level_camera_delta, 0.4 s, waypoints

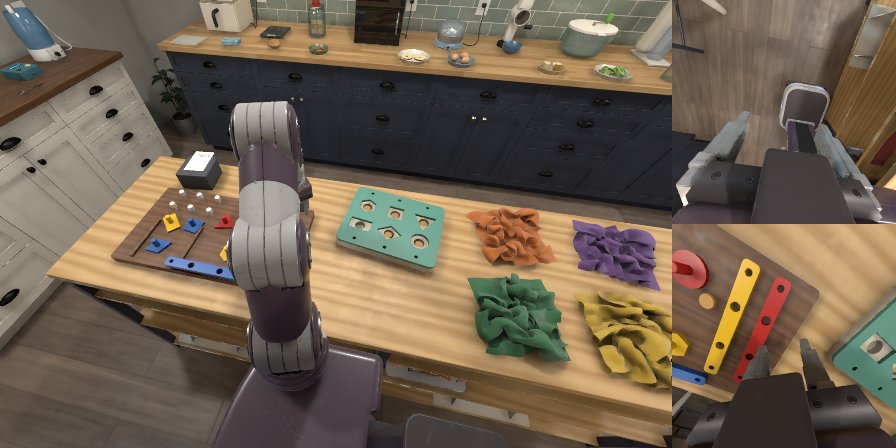R -120 634 550, -2 100 6, 89 -1 46, 44. L -416 565 -226, 0 100 0, 21 0 98, 94. Base. Head -78 51. Camera 752, 0 78 62, 100 0 0

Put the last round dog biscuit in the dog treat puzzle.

R368515517499444501500 L500500500 B500500500
